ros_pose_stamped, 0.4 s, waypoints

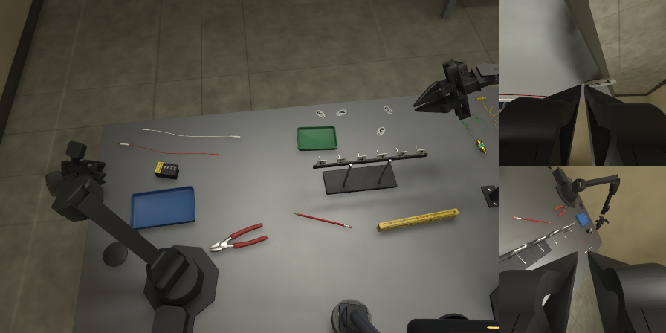R 483 -128 311, -23 89 -40, 36 46 81, 12. L 416 814 15, 74 -20 -65, 27 96 0, 4. Camera -143 178 1094, 47 11 -87, 11 -99 -7
right_pose: {position: {x: 0.4829, y: -0.1285, z: 0.3114}, orientation: {x: -0.095, y: -0.831, z: -0.510, w: 0.199}}
right_gripper: {position: 0.0124}
left_pose: {position: {x: 0.4158, y: 0.8143, z: 0.0150}, orientation: {x: 0.121, y: 0.899, z: -0.057, w: 0.417}}
left_gripper: {position: 0.0036}

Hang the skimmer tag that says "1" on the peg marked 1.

right_pose: {position: {x: 0.4829, y: -0.1284, z: 0.3113}, orientation: {x: -0.094, y: -0.832, z: -0.509, w: 0.199}}
right_gripper: {position: 0.0125}
left_pose: {position: {x: 0.4203, y: 0.8153, z: 0.0150}, orientation: {x: 0.120, y: 0.900, z: -0.053, w: 0.416}}
left_gripper: {position: 0.0020}
